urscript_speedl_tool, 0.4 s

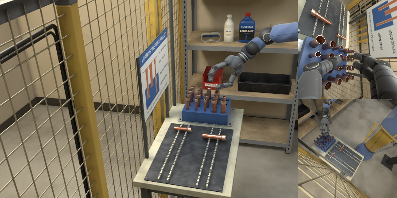R 294 773 1645, -78 57 -26, -62 -75 22, 34, tips 0 -29 177, 15 28 178, -15 28 178. Base. Camera 976, -3 46 89, 100 7 0

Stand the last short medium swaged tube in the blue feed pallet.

speedl(in_tool([0.120, 0.066, 0.161, 0.84, -0.16, -1.30]), a=5)
rq_move(199)
set_thumb([0.000, 0.000, 0.000])
set_index([0.000, 0.000, 0.000])
set_middle([0.000, 0.000, 0.000])
set_base([0.000, 0.000, 0.000])
